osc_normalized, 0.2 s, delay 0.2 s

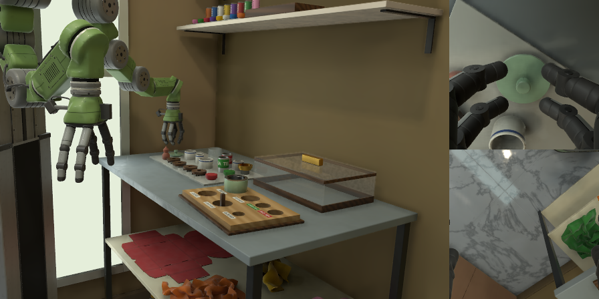R 323 -371 210, 0 0 -100, 0 100 0, 126, tips 18 -74 147, 18 74 147, -18 74 147, -18 -74 147. L 206 703 76, 0 0 -100, 32 95 0, 29, tips 18 22 147, 18 -23 147, -18 -23 147, -18 23 147. Base. Camera 737 -1199 429, -15 97 -19, 99 16 3

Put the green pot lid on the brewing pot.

[0.000, -0.002, -0.001, 0.000, 0.000, 0.000, -1.00, 0.000, 0.000, 0.000, 0.000, 0.000, 0.000, 0.000, 0.000, 0.000, 0.000, 0.000, 0.000, 0.002, -0.004, -0.081, 0.000, 0.000, 0.000, 0.53, 0.000, 0.000, 0.000, 0.000, 0.000, 0.000, 0.000, 0.000, 0.000, 0.000, 0.000, 0.000, 0.000, 0.000, 0.000]
